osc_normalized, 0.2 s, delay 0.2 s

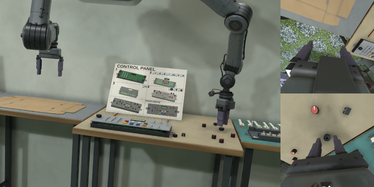R 280 -568 40, 0 0 -100, 80 -61 -1, 41. L 253 300 215, 0 0 -100, 0 -100 0, 94. Base. Camera -1247 -235 401, 99 5 -16, 7 -99 8

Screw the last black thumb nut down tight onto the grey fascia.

[-0.007, 0.000, -0.050, 0.000, 0.000, 0.000, 0.13, 0.000, 0.000, 0.000, 0.000, 0.000, 0.000, -1.00, 0.000, 0.000, 0.000]
